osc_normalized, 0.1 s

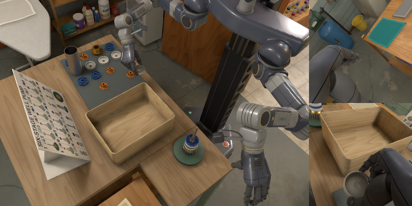R 384 -264 141, -24 34 -91, 81 58 0, 35, tips 15 11 124, 15 77 125, 7 43 66, -10 41 58, -21 40 53. L 556 437 331, -1 0 -100, -50 -87 0, 96, tips 15 12 123, 21 -106 124, 4 -106 125, -13 -107 122, -28 -104 102. Base. Camera 965 438 1126, -42 -41 -81, -74 67 5

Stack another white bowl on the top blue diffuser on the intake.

[0.023, 0.157, 0.065, 0.006, 0.003, -0.028, 0.58, 0.000, 0.000, 0.000, 0.000, 0.000, 0.000, 0.000, 0.003, -0.009, -0.003, 0.005, -0.006, 0.000, 0.000, 0.000, 0.000, 0.000, 0.000, 0.000, 0.000, 0.000, -1.00, 0.000, 0.000, 0.000, 0.000, 0.000, 0.000, 0.000, 0.000, 0.000, 0.000, 0.000, 0.000, 0.000, 0.000, 0.000, 0.000, 0.000, 0.000]
